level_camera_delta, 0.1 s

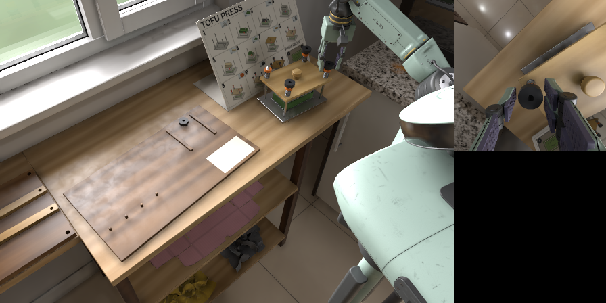R 325 706 970, 1 100 0, -100 1 1, 38. Base. Camera 864, 0 76 65, 100 -1 0

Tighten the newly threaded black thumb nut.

R500500500500500500485 B500500500
